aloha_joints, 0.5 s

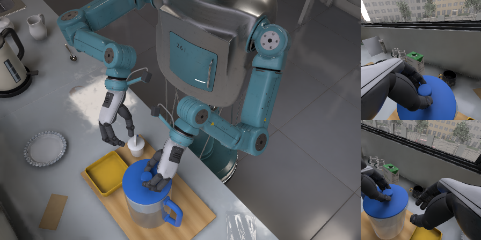R joints 90 17 -73 100 -130 79 -86, 539 53 1084, 3 46 -89, 100 -8 -1, 23, tips 15 28 124, 21 66 125, 4 66 125. L joints 46 17 -22 115 10 -100 78, 582 168 1044, 37 -45 -82, -77 -64 0, 26, tips 15 -24 124, 21 -66 125, 4 -64 125. Torso joints 305. Camera 862 456 1860, -48 -33 -81, -59 81 3
[0.807, 0.302, -0.386, 2.015, 0.181, -1.738, 1.363, 0.27, 0.015, -0.024, 0.124, 0.021, -0.066, 0.125, 0.004, -0.064, 0.125, 1.573, 0.294, -1.268, 1.748, -2.266, 1.378, -1.508, 0.24, 0.015, 0.028, 0.124, 0.021, 0.066, 0.125, 0.004, 0.066, 0.125, 0.305]

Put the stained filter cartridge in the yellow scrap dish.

[0.884, 0.285, -0.370, 2.014, 0.204, -1.815, 1.348, 0.09, 0.017, -0.042, 0.119, 0.021, -0.053, 0.122, 0.004, -0.059, 0.123, 1.573, 0.295, -1.268, 1.749, -2.266, 1.378, -1.507, 0.24, 0.015, 0.028, 0.125, 0.021, 0.066, 0.125, 0.004, 0.066, 0.126, 0.306]
